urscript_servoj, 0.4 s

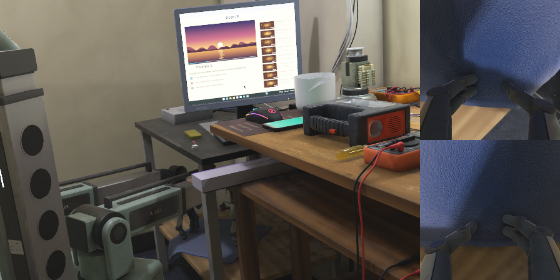R joints 19 86 190 0 -85 -8, 626 -366 236, 0 0 -100, 98 -19 0, 45, tips 0 -32 145, 12 30 147, -12 30 146. L joints -26 86 246 4 -84 16, 645 -141 236, -1 -8 -100, -99 17 -1, 45, tips 0 32 145, 12 -30 146, -12 -30 146. Torso joints 18. Camera -969 -948 1033, 90 38 -23, 36 -93 -10
servoj([0.3295, 1.4927, 0.190, 0.0037, -1.4920, -0.1353]) # right
rq_move(165) # right
set_thumb([0.000, -0.032, 0.145]) # right
set_index([0.012, 0.030, 0.147]) # right
set_middle([-0.012, 0.030, 0.146]) # right
servoj([-0.4547, 1.4983, 0.246, 0.0769, -1.4693, 0.2794]) # left
rq_move(164) # left
set_thumb([0.000, 0.032, 0.145]) # left
set_index([0.012, -0.030, 0.146]) # left
set_middle([-0.012, -0.030, 0.146]) # left
set_torso([0.018])

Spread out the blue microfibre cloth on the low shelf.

servoj([0.3285, 1.4821, 0.191, 0.0016, -1.4856, -0.1365]) # right
rq_move(164) # right
set_thumb([0.000, -0.032, 0.146]) # right
set_index([0.012, 0.031, 0.147]) # right
set_middle([-0.012, 0.031, 0.147]) # right
servoj([-0.4507, 1.4899, 0.245, 0.0868, -1.4585, 0.2833]) # left
rq_move(177) # left
set_thumb([0.000, 0.027, 0.144]) # left
set_index([0.012, -0.026, 0.146]) # left
set_middle([-0.012, -0.027, 0.146]) # left
set_torso([0.017])
